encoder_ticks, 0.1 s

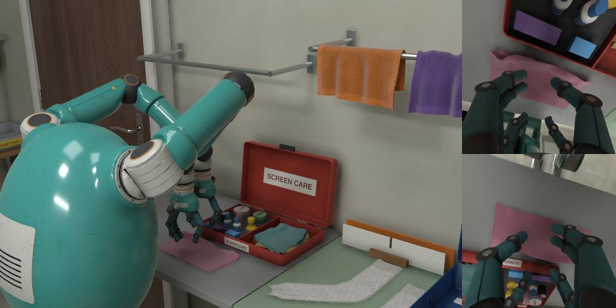R joints 124 27 -121 120 93 -39 1, 311 -16 81, 2 2 -100, -30 95 1, 37, tips 0 -28 146, 12 27 147, -12 27 147. L joints 113 31 -112 98 -75 54 7, 410 14 83, -2 0 -100, 29 -96 -1, 37, tips 0 28 146, 12 -27 147, -12 -27 147. Torso joints 478. Base. Camera -761 -1204 846, 70 65 -31, 67 -74 -4
3459,2357,673,3412,3103,1602,2057,37,0,-28,146,12,27,147,-12,27,147,3329,2401,777,3161,1200,2662,2128,37,0,28,146,12,-27,147,-12,-27,147,478,0,0,2048

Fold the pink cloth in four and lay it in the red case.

3454,2343,675,3394,3109,1606,2144,37,0,-28,146,12,27,147,-12,27,147,3321,2382,787,3151,1192,2675,2053,37,0,27,146,12,-27,147,-12,-26,147,478,0,0,2048
